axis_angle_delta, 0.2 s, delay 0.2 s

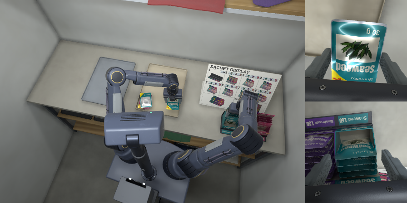R 424 -389 147, -4 0 -100, -10 100 1, 82. L 435 -8 106, -3 -8 -100, 19 -98 7, 79. Base. Camera -159 -134 1305, 41 19 -89, 32 -95 -5

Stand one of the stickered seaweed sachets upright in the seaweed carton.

right position: -0.2 4.9 3.8; rotation: 0.49 0.13 -0.86 26.0; gripper: 8.9
left position: -0.6 -2.2 3.0; rotation: -0.34 0.26 0.90 25.4; gripper: 7.4
base: 0.0 0.0 0.0
